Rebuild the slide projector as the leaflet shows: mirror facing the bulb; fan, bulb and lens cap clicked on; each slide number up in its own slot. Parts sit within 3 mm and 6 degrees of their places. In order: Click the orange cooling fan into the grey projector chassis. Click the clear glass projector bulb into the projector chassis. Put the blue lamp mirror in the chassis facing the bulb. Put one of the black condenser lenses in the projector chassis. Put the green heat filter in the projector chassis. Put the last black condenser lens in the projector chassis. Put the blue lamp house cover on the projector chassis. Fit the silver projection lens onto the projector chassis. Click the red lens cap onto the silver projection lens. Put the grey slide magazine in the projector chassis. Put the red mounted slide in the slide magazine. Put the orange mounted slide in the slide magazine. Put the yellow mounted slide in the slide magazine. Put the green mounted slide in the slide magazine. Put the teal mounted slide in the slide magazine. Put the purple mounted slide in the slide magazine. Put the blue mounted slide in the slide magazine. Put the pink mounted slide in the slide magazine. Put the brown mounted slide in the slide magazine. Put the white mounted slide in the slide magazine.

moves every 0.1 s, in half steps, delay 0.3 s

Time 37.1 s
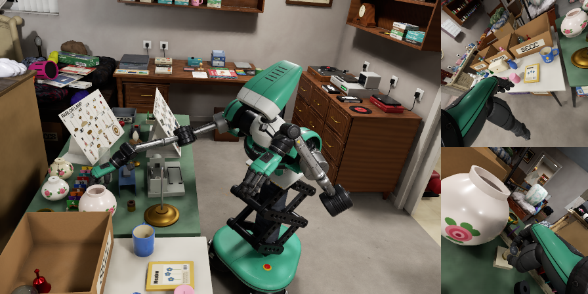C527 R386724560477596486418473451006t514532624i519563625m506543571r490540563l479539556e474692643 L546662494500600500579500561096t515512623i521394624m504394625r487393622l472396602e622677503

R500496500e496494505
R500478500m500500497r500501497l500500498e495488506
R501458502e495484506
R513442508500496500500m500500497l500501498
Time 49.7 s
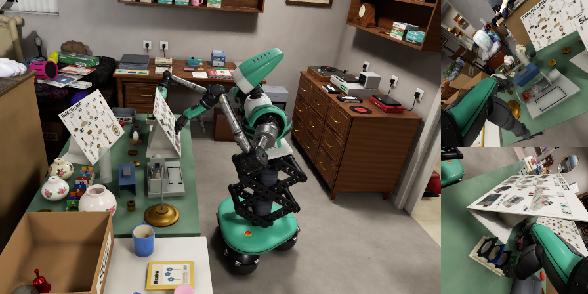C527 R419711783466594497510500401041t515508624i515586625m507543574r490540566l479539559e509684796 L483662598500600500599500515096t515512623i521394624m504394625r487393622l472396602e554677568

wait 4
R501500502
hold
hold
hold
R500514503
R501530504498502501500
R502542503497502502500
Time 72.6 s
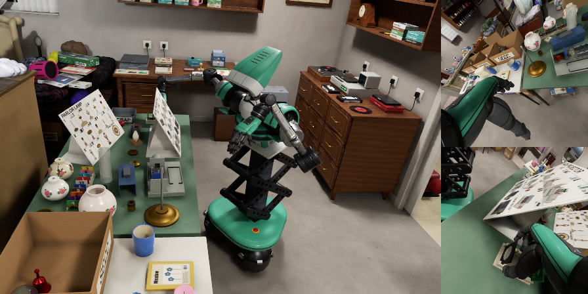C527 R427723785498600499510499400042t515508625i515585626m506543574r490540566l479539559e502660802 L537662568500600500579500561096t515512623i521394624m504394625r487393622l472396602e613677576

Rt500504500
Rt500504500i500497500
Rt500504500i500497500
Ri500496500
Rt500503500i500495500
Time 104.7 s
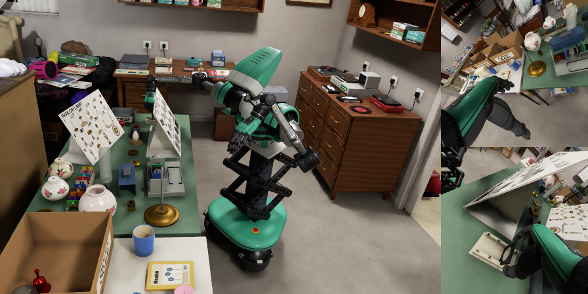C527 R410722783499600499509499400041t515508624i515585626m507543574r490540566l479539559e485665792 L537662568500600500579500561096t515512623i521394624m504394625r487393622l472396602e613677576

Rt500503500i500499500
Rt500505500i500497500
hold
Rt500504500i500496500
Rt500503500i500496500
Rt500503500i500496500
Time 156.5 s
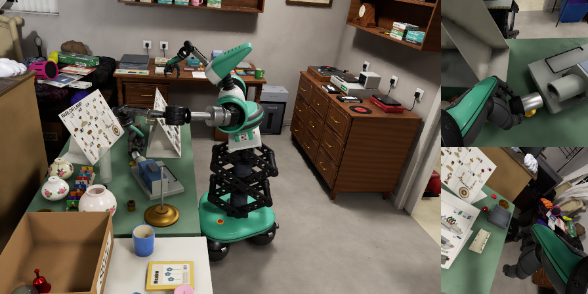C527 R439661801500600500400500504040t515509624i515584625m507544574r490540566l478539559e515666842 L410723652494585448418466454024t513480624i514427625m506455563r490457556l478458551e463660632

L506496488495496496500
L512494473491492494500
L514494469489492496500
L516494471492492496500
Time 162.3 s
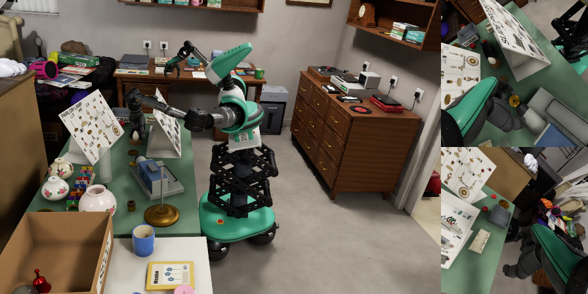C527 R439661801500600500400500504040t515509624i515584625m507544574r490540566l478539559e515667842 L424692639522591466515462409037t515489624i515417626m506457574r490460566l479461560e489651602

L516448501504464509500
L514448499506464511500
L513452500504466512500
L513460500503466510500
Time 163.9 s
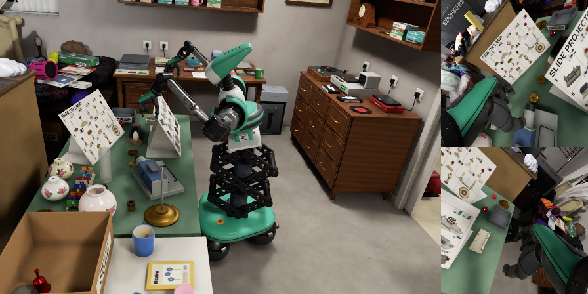C527 R439661801500600500400500504040t515509624i515584625m507544574r490540566l478539559e515667842 L431665640506600497596493474037t515489624i515417626m506457574r490460566l479461560e512655591

L503492500503480508500
L502496499501488504500
L500498500500496500500
hold
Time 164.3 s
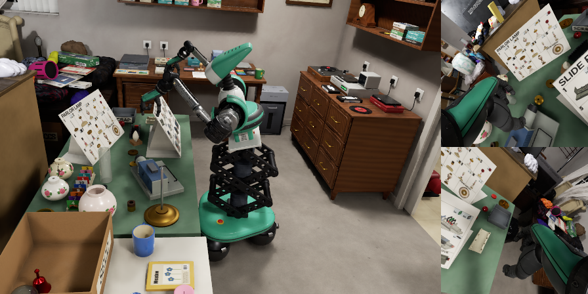C527 R439661801500600500400500504040t515509624i515584625m507544574r490540566l478539559e515667842 L432663640500600500600500495037t515489624i515417626m506457574r490460566l479461560e513656590

L500500500
hold
hold
L502500499
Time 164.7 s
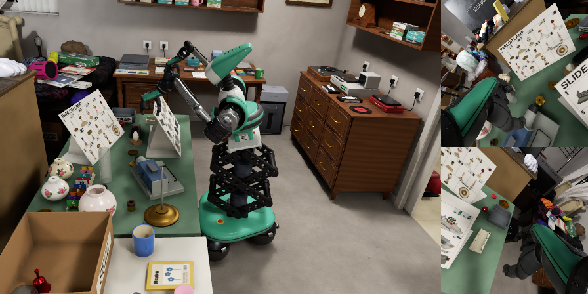C527 R439661801500600500400500504040t515509624i515584625m507544574r490540566l478539559e515667842 L432663640500600500600500496037t515489624i515417626m506457574r490460566l479461560e513656590

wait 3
B500499502
B498495510
B496490520
B495485531
B493480541
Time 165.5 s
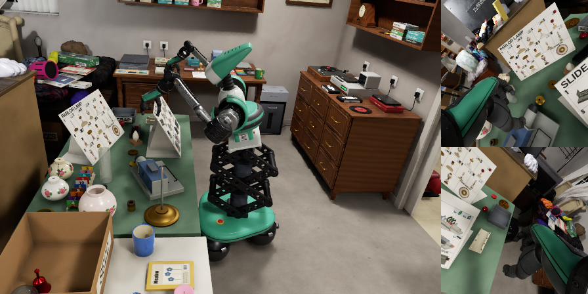C527 R439661800500600500400500503040t515509624i515584625m507544574r490540566l478539559e514667842 L432663639500600500600500497037t515489624i515417626m506457574r490460566l479461560e515656591

B491474551
B490470559
B490467567
B489464572
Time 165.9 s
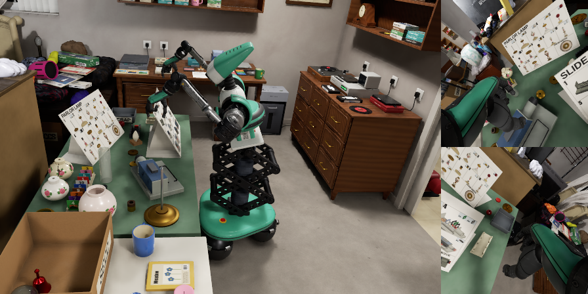C527 R433661795500600500400500493040t515509624i515584625m507544574r490540566l478539559e502667845 L443663634500600500600500507037t515489624i515417626m506457574r490460566l479461560e533656595

B488462577
B487460580
B487460581
B487460581
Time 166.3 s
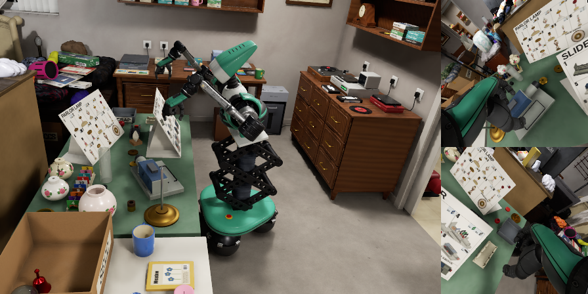C527 R425661784500600500404500473040t515509624i515584625m507544574r490540566l478539559e481667846 L466663628500600500596500527037t515489624i515417626m506457574r490460566l479461560e563656608

B488460579
B488462576
B489465571
B490468564
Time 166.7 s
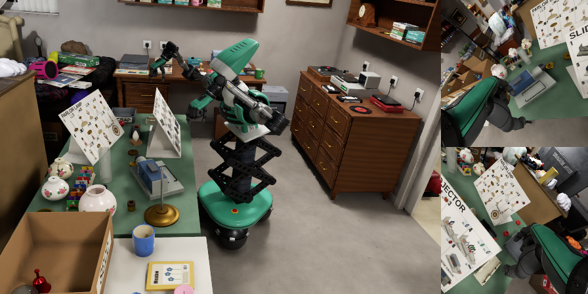C527 R418661768500600499413500451040t515509624i515584625m507544574r490540566l478539559e458667842 L495663627500600500587500549037t515489624i515417626m506457574r490460566l479461560e594656630

B491471557
B492476549
B493481539
B495486528
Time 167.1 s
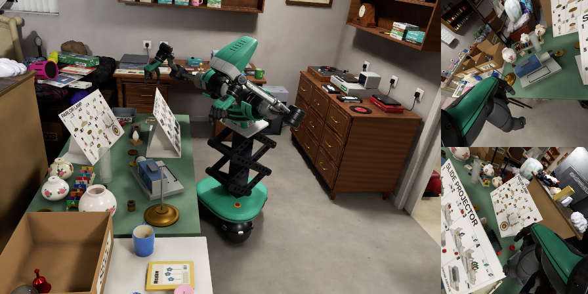C527 R414661754500600499424500434040t515509624i515584625m507544574r490540566l478539559e439667835 L519663631500600500576500565037t515489624i515417626m506457574r490460566l479461560e614656653

B497492517
B498497507
hold
hold
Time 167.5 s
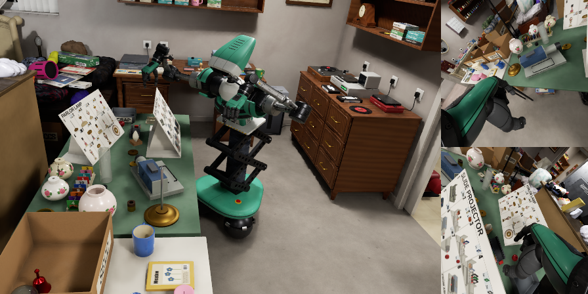C527 R414661747500600499431500427040t515509624i515584625m507544574r490540566l478539559e433667831 L530663635500600500569500573037t515489624i515417626m506457574r490460566l479461560e621656663

hold
hold
R485510504501498502500
R468522507502498503500
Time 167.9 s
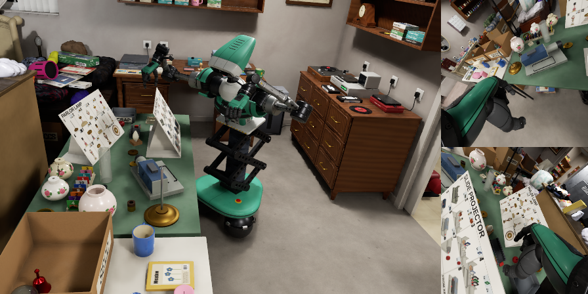C527 R414661746500600499432500426040t515509624i515584625m507544574r490540566l478539559e432667830 L532663635500600500568500573037t515489624i515417626m506457574r490460566l479461560e622656665

R445540514505498506500
R427552520506496511500
R418558521506494511500
R417558520506494511500
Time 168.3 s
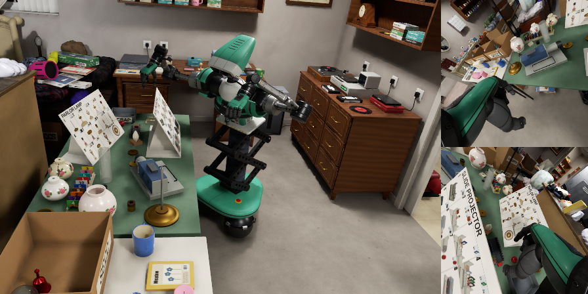C527 R409665747498600501433500426040t515509624i515584625m507544574r490540566l478539559e433667833 L531663635500600500568500573037t515489624i515417626m506457574r490460566l479461560e622656665

R416558521507494512500
R417558523507494512500
R417560523507494512500
R418560521508494514500
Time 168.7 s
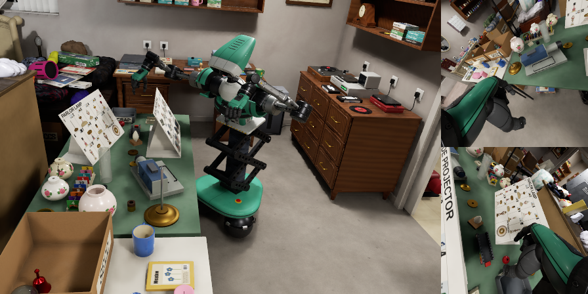C527 R394675750492600505436498424040t515509624i515584625m507544574r490540566l478539559e436667838 L531663635500600500568500573037t515489624i515417626m506457574r490460566l479461560e622656665

R417560520509494516500
R416560518509492516500
R415560514509492516500
R414558512510490517500
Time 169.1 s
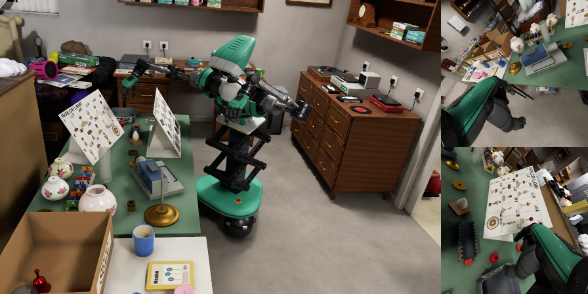C527 R373689755482598511440497420040t515509624i515584625m507544574r490540566l478539559e437669839 L531663635500600500568500573037t515489624i515417626m506457574r490460566l479461560e622656665

R415558507511490522500
R414558502512488523500
R415556494514488525500
R413556488515488526500e480528447
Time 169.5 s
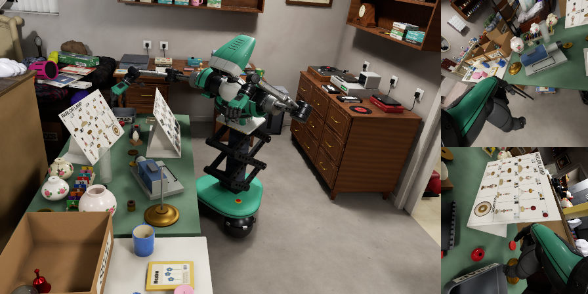C527 R355702759470594516445497416040t515509624i515584625m507544574r490540566l478539559e434674834 L531663635500600500568500573037t515489624i515417626m506457574r490460566l479461560e622656665

R414556482518486527500
R415552477516486528500
R424550472515486526500
R434542472512488523500
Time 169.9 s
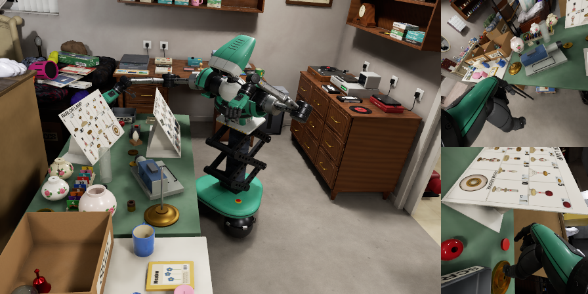C527 R336714758453585523453497412040t515509624i515584625m507544574r490540566l478539559e430680822 L531663635500600500568500573037t515489624i515417626m506457574r490460566l479461560e622656665

R453530478510492517500
R470518483507496512500
R486506491503498508500
hold
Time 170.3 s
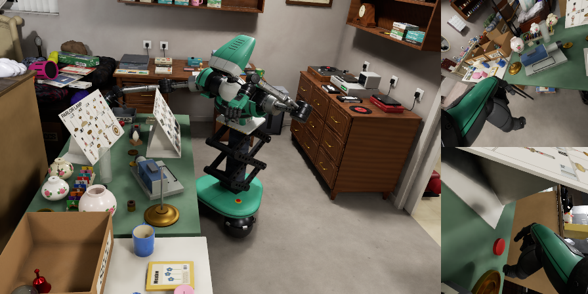C527 R320723753438574526461500408040t515509624i515584625m507544574r490540566l478539559e428685807 L531663635500600500568500573037t515489624i515417626m506457574r490460566l479461560e622656665

hold
hold
hold
hold
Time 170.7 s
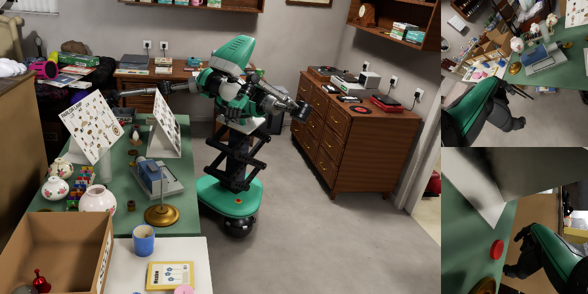C527 R317725751435571527462500408040t515509624i515584625m507544574r490540566l478539559e427686804 L531663635500600500568500573037t515489624i515417626m506457574r490460566l479461560e622656665

hold
R500500500
R500502500
R496512501497498500500
R494524502496498501500
R494536502
R498540501
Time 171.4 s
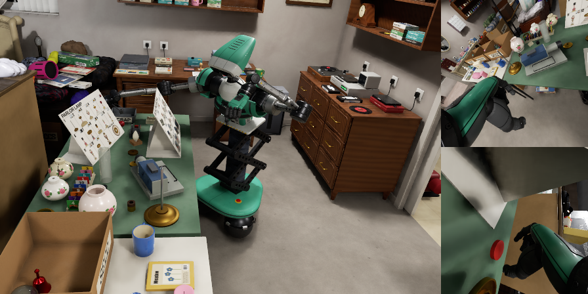C527 R316726751435571526462500407040t515509624i515584625m507544574r490540566l478539559e427686804 L531663635500600500568500573037t515489624i515417626m506457574r490460566l479461560e622656665

R500534500
R500524503
R500510500
Rt501501500
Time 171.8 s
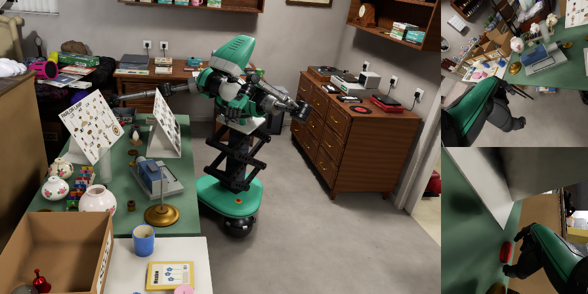C527 R316734751434571525463499407040t515509624i515584625m507544574r490540566l478539559e428689802 L531663635500600500568500573037t515489624i515417626m506457574r490460566l479461560e622656665

hold
Rt502503500i501497500
Rt502505500i501495500
hold
Ri500494500
Rt501504500
Ri500495500
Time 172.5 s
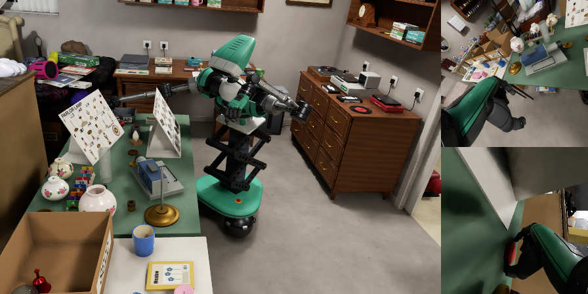C527 R315734751434571525463498407037t514511624i515582625m507544574r490540566l478539559e428689801 L532663635500600500568500573037t515489624i515417626m506457574r490460566l479461560e622656665

Rt502504500i501495500
Rt502504500i501495500
R501504502t502504500i501495500
Rt502505500i501498500
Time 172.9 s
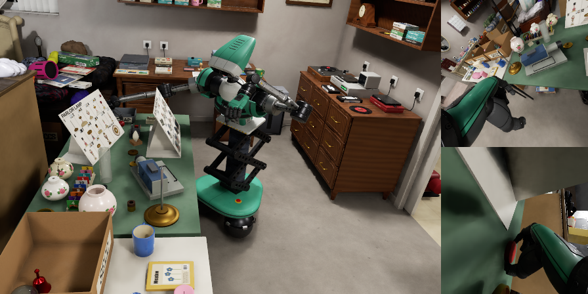C527 R315734751434571525463498407032t513514624i514578625m507544574r490540566l478539559e428689801 L532663635500600500568500573037t515489624i515417626m506457574r490460566l479461560e622656665

Rt502503500i501496500
Rt502507499i502492499m500500498r500500498l501500498
Rt502511499i502487498m500500497r500500497
Ri502488498m500500497r500500497l501501497
Rt502511499i502487498m500500497r500500497
Rt502512498m500500497r500500497l501500498
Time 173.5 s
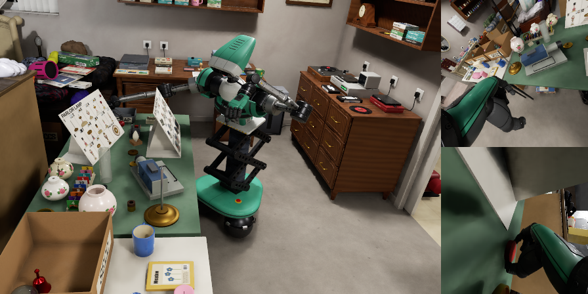C527 R315734751434571525463498407028t514517624i515575625m507544572r490540564l479539558e428689801 L532663635500600500568500573037t515489624i515417626m506457574r490460566l479461560e622656665

Rm500500497r500500497l500500498
R501502502
R501486502m500500497r500501497l500500498
R505464506499502496500
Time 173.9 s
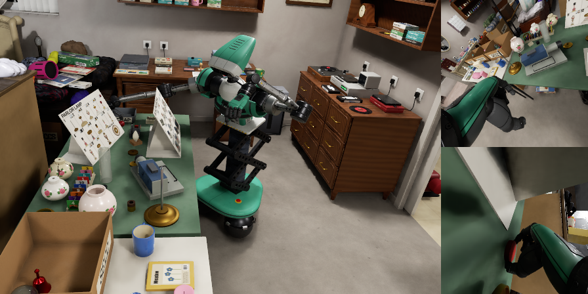C527 R315734751434571525463498407027t514517624i515575625m507544568r490540561l479540555e428689801 L532663635500600500568500573037t515489624i515417626m506457574r490460566l479461560e622656665

R514446522492506486500m500500497r500501498l500501498
R527442542488512477500
R535444554484514469500m500501498r499501498
R542446559485514466500
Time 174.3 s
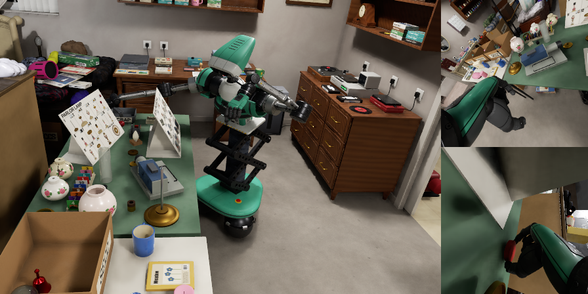C527 R316730752436572525462498408027t515517624i515575625m507544566r490541558l479540553e428688803 L531663635500600500568500573037t515489624i515417626m506457574r490460566l479461560e622656665

R545446564485516466500m500501499r500501499l500501499
R546444568484516465500e512464559
R549442571484516465500
R553440573484516465500
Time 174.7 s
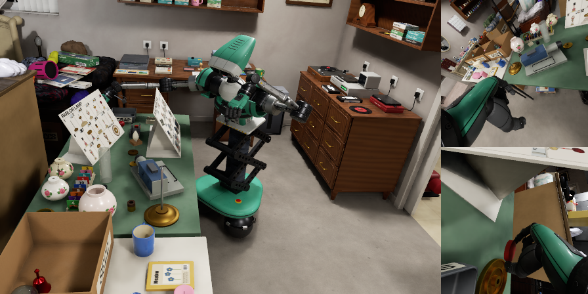C527 R326718765458588521451498413028t515517624i515575625m507545563r490542556l478541552e429682818 L531663635500600500568500573037t515489624i515417626m506457574r490460566l479461560e622656665

R553440570484514465500
R549442568484514465500
R547446565484516465500
R545448564484516465500
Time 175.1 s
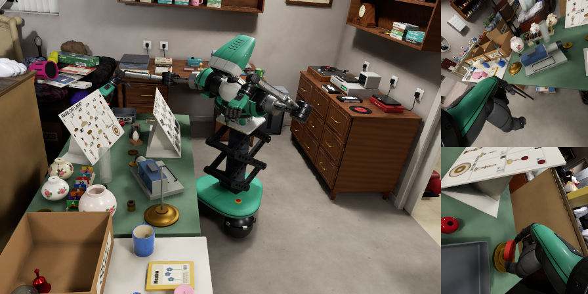C527 R338706780482598513442501419028t515517624i515575625m507545563r490542556l478542551e432674829 L531663635500600500568500573037t515489624i515417626m506457574r490460566l479461560e622656665

R544452559485514466500
R543454558485514466500
R540456557484516465500
R537460552485516466500
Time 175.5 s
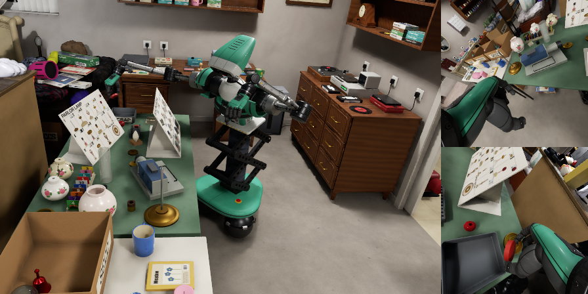C527 R348695792507600502435506425028t515517624i515575625m507545563r490542556l478542551e434670835 L531663635500600500568500573037t515489624i515417626m506457574r490460566l479461560e622656665

R531468542487512472500
R524478529490508480500
R512488516
R505496506499502496500
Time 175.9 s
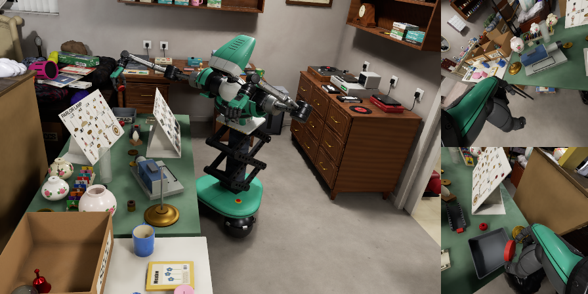C527 R356687803529595489429513430028t515517624i515575625m507545563r490542556l478542551e435668836 L531663635500600500568500573037t515489624i515417626m506457574r490460566l479461560e622656665

hold
hold
hold
hold
